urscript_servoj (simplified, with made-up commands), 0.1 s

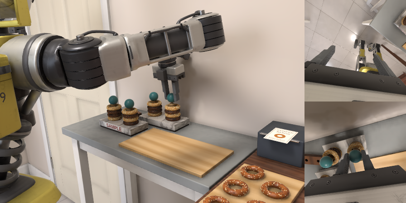R joints 102 45 -105 92 -89 80 -112, 511 -240 955, 13 -5 -99, -37 -93 0, 34. L joints -4 127 31 121 -46 90 -137, 300 269 1140, 0 0 -100, 0 -100 0, 110. Torso joints 399. Base. Camera -439 -580 1233, 88 39 -28, 39 -92 -6
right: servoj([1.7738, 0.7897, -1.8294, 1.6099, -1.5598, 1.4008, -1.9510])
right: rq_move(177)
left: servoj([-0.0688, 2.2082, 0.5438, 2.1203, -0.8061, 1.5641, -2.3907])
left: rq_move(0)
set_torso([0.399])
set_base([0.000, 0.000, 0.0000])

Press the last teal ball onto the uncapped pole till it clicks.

right: servoj([1.7585, 0.7891, -1.8342, 1.6101, -1.5716, 1.3855, -1.9474])
right: rq_move(255)
set_base([0.000, 0.000, 0.0003])
